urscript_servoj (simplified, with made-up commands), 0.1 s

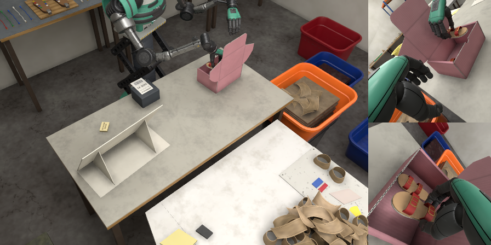R joints 50 12 -38 85 51 -83 -42, 541 1 123, 16 -12 -98, 19 98 -9, 28, tips 15 26 124, 21 69 126, 4 69 125, -12 63 121, -27 64 109. L joints 11 21 24 113 70 -92 -48, 452 285 162, 22 -26 -94, -60 73 -34, 52, tips 15 -13 124, 21 -80 126, 4 -80 125, -12 -81 121, -27 -82 109. Torso joints 286. Base. Camera 1252 -1293 1341, -38 53 -76, 81 59 1
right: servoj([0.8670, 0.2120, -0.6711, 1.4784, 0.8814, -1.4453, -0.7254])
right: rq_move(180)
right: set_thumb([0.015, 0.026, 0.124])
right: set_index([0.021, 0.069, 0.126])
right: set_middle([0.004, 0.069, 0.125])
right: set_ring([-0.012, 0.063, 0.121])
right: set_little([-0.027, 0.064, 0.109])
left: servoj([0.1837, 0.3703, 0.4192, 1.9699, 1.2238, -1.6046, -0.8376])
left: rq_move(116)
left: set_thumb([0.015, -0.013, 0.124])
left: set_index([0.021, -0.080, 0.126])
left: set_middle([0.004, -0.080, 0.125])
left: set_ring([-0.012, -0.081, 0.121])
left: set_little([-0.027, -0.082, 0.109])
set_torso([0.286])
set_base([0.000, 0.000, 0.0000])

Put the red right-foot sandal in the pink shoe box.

right: servoj([0.8274, 0.2366, -0.7217, 1.4364, 0.8878, -1.3432, -0.7541])
right: rq_move(220)
right: set_thumb([0.017, 0.044, 0.119])
right: set_index([0.020, 0.056, 0.122])
right: set_middle([0.004, 0.061, 0.122])
left: servoj([0.1836, 0.3704, 0.4200, 1.9711, 1.2244, -1.6052, -0.8371])
left: set_ring([-0.012, -0.080, 0.121])
left: set_little([-0.027, -0.083, 0.109])
set_base([0.000, 0.000, -0.0001])
